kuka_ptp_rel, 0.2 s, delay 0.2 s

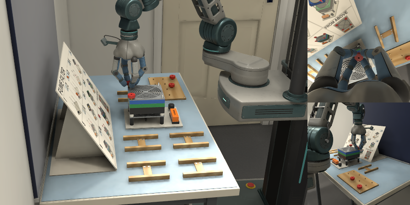R joints 50 -79 23 93 0 64 -169, 525 74 129, 0 0 -100, -95 -32 0, 21, tips 0 -20 158, 20 0 158, 0 20 158, -20 0 158. Torso joints 548. Base. Camera 564 1417 696, -8 -90 -44, -100 9 1

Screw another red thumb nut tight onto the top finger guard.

PTP_REL {A1 1.16, A2 -1.34, A3 0.84, A4 -1.14, A5 0.17, A6 0.32, A7 25.50}
GRIP(3.4)
SET_thumb({thumb_x 0.0, thumb_y -2.1, thumb_z 0.8})
SET_index({index_x 2.8, index_y 0.0, index_z 1.1})
SET_middle({middle_x 0.0, middle_y 2.9, middle_z 1.8})
SET_ring({ring_x -2.3, ring_y 0.0, ring_z 1.3})
